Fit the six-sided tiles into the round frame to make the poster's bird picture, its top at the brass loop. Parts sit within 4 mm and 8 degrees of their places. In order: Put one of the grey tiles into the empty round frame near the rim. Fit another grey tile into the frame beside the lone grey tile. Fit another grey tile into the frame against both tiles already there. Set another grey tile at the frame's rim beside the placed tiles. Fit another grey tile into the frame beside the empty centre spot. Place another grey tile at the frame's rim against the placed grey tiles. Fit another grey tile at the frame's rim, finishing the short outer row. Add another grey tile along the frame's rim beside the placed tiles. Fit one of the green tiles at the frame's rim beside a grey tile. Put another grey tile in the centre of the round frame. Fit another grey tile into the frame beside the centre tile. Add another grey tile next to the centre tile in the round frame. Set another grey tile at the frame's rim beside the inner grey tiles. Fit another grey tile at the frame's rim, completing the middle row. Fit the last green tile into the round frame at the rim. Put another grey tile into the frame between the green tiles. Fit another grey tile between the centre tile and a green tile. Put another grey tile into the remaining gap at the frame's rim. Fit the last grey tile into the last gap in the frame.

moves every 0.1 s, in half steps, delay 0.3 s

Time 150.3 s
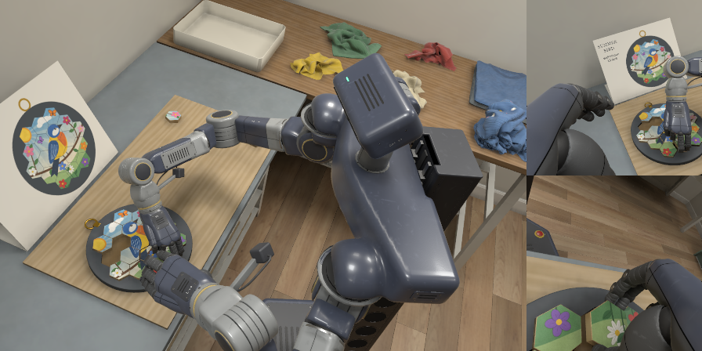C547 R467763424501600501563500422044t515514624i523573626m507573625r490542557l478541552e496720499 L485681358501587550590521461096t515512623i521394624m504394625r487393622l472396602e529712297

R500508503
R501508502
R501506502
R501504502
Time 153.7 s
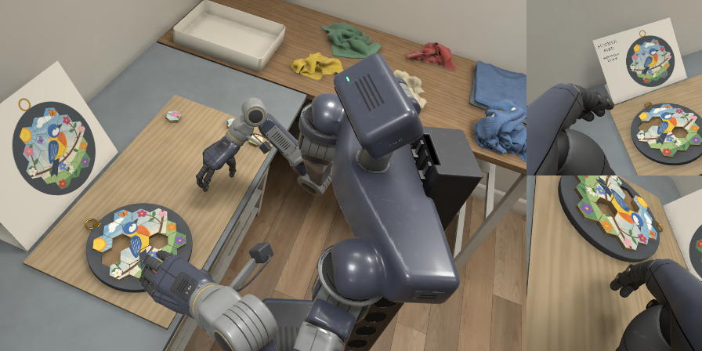C547 R495758486500600500418500442083t515498625i524596626m507595626r490540566l479539559e569759493 L485681359501587550590521461096t515512623i521394624m504394625r487393622l472396602e529712297

R513500525502520499500e487510465
R526498553500540500500e480516443
R541500584500562500500e474516430
R549500598500574500500e472510441
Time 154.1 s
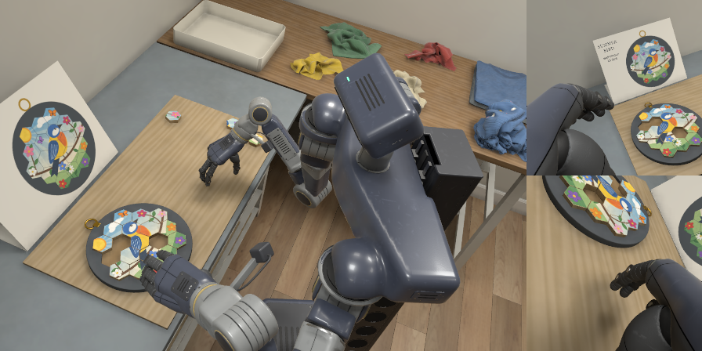C547 R498758491500600501412500453083t515498625i524596626m507595626r490540566l479539559e567762485 L485681359501587550590521461096t515512623i521394624m504394625r487393622l472396602e529712297

R549500601500576500500e477506465
R549500601500576500500e483502483
R549502601502576499500e484500495
R547502602502578499500e484500502
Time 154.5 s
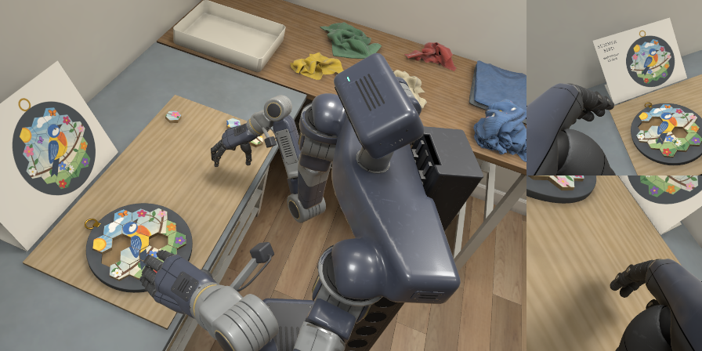C547 R507758510499600500400499503083t515498625i524596626m507595626r490540566l479539559e561764472 L485680359501587550590521461096t515512623i521394624m504394625r487393622l472396602e529712297

R546504600502576499500e488500511
R543508593502570499500
R538512583503562500500
R529516563503548500500
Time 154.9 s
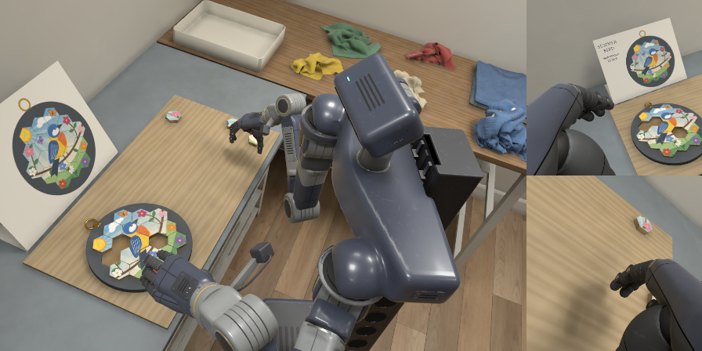C547 R517759532500600499418500557083t515498625i524596626m507595626r490540566l479539559e558764473 L485681359501587550590521461096t515512623i521394624m504394625r487393622l472396602e529712297

R519518543503532500500
R509512523503516500500
hold
hold
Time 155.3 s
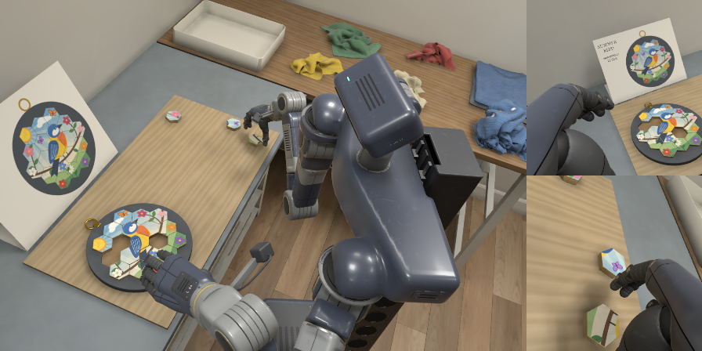C547 R524763545500600500444500583083t515498625i524596626m507595626r490540566l479539559e558764473 L485680359501587550590521461096t515512623i521394624m504394625r487393622l472396602e529712297

R500498500500500500500
hold
hold
R501514502t500503500i500497500m500497500
R500528503t500511500i500490500m500489500
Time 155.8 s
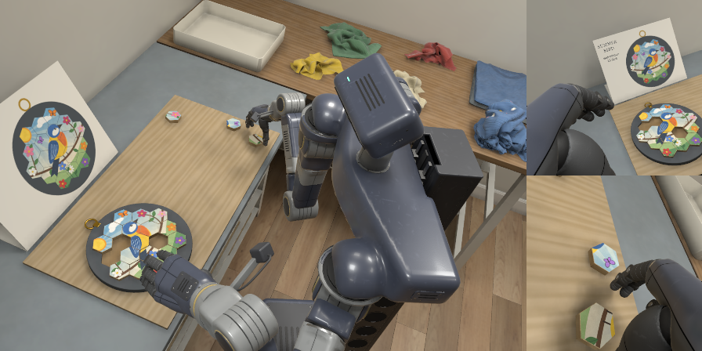C547 R524763546500600500446500584083t515498625i524596626m507595626r490540566l479539559e558765473 L485680359501587550590521461096t515512623i521394624m504394625r487393622l472396602e529712297

R501528502i500490500
R500522500t500510500i500490500m500488500
R501514502t500510500i500490500m500488500
R501508502t500510500i500490500m500489500
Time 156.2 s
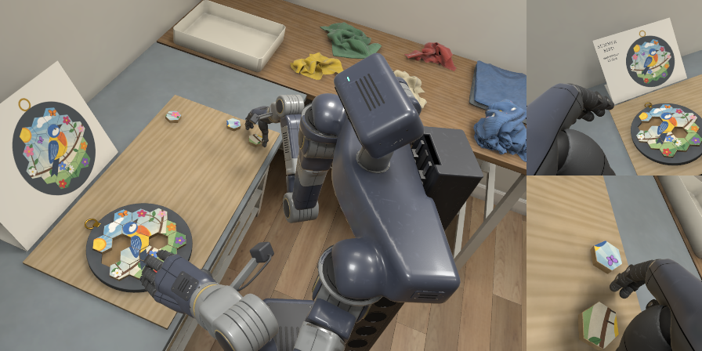C547 R523767546500600500446500584070t515504625i524589626m507589626r490540566l479539559e558765470 L485680359501587550590521461096t515512623i521394624m504394625r487393622l472396602e529712297

R503504500t500509500i500494500m500494500
Rt500498500i500494500
Rt500501499i500498499m499497498
Rt500505499i500497499m499495498r500500497l500500498
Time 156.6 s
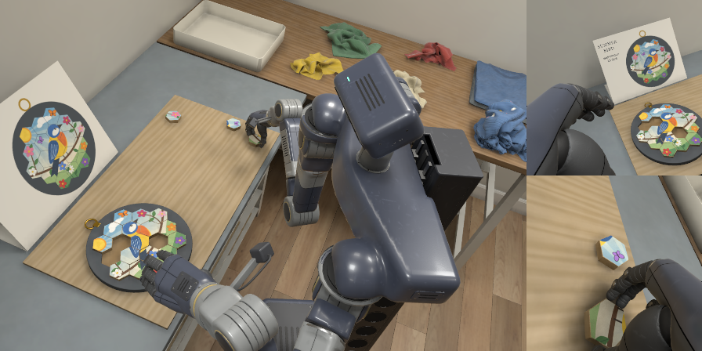C547 R523770547500600500446500584046t515515625i524577626m507576626r490540566l479539559e558765468 L485680359501587550590521461096t515512623i521394624m504394625r487393622l472396602e529712297

R501496502t501507499i500500499m500497499
R501490502t501509499i500498500m500496500l501500497
R502478499t500508499i500497500r500500497
R500466497m500495499l501501498
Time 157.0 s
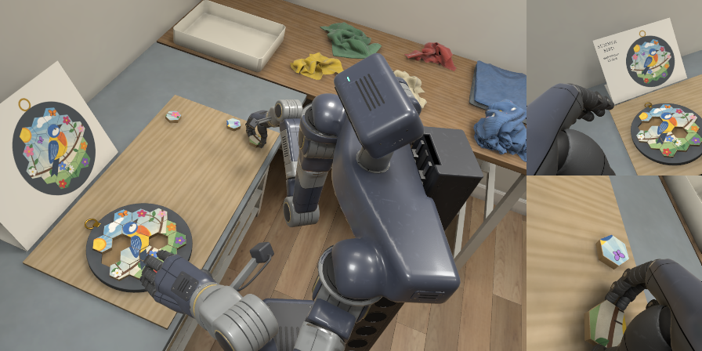C547 R523770547500600500446500584045t515514624i524575625m506574625r491540564l479539558e558765468 L485681359501587550590521461096t515512623i521394624m504394625r487393622l472396602e529712297

R493460488498492501500r499500497l500500498
R483462470498482501500
R469470444500468500500r500501498l500500498
R455480421500456500500
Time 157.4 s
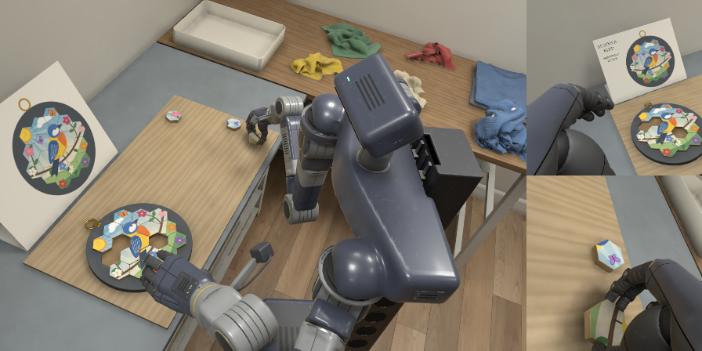C547 R523764546500600500445500584044t515515624i524575625m506574626r491540561l480539555e558765473 L485680359501587550590521461096t515512623i521394624m504394625r487393622l472396602e529712297

R445488404500446500500
R439496393500440500500r499501498l500501499
R437500390497438500500
R437500390497436500500
